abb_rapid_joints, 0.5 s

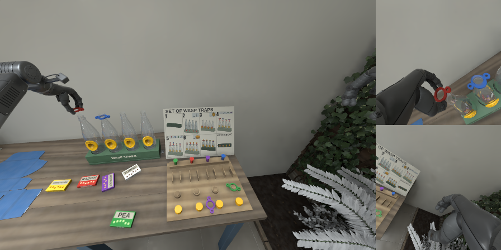R joints 125 79 -78 102 89 -101 26, 379 -440 481, 0 0 -100, 100 -8 0, 52, tips 15 13 124, 24 80 125, 7 80 125, -10 40 66, -21 39 59. L joints 92 51 -64 45 72 -71 -2, 626 527 336, 3 0 -100, -99 -12 -3, 32, tips 16 -22 125, 24 -69 125, 6 -70 125, -10 -43 56, -22 -42 51. Torso joints 356. Base. Head 0 36. Camera 83 0 643, 80 0 -59, 0 -100 0
T_ROB_R: MoveAbsJ [125.0,79.2,-77.9,101.6,88.8,-100.8,25.8], vmax, fine, tool0;
T_ROB_R: g_MoveTo 51.8;
T_ROB_R: Set_thumb [15.4,13.3,124.3];
T_ROB_R: Set_index [24.2,80.3,125.2];
T_ROB_R: Set_middle [6.7,80.1,125.2];
T_ROB_R: Set_ring [-9.8,40.4,66.2];
T_ROB_R: Set_little [-21.0,39.4,59.3];
T_ROB_L: MoveAbsJ [92.1,50.8,-63.7,44.8,72.3,-70.8,-2.3], vmax, fine, tool0;
T_ROB_L: g_MoveTo 32.3;
T_ROB_L: Set_thumb [15.9,-22.4,124.7];
T_ROB_L: Set_index [24.0,-69.4,125.4];
T_ROB_L: Set_middle [6.5,-70.0,124.9];
T_ROB_L: Set_ring [-10.0,-42.6,55.7];
T_ROB_L: Set_little [-21.7,-41.7,51.0];
Set_torso [355.5];
Set_base [0.0,0.0,0.0];
Set_head [0.1,35.9];

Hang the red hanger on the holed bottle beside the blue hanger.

T_ROB_R: g_MoveTo 51.7;
T_ROB_R: Set_thumb [15.5,13.4,124.3];
T_ROB_R: Set_ring [-9.8,40.4,66.3];
T_ROB_R: Set_little [-21.4,39.4,58.6];
T_ROB_L: MoveAbsJ [83.1,61.5,-61.4,64.7,71.4,-59.0,7.2], vmax, fine, tool0;
T_ROB_L: g_MoveTo 17.4;
T_ROB_L: Set_thumb [16.8,-33.9,122.5];
T_ROB_L: Set_index [22.9,-63.6,124.4];
T_ROB_L: Set_middle [5.5,-65.3,124.1];
T_ROB_L: Set_ring [-10.4,-42.1,55.7];
T_ROB_L: Set_little [-21.0,-40.9,51.8];
Set_base [-0.1,0.1,0.0];
Set_head [0.2,36.0];
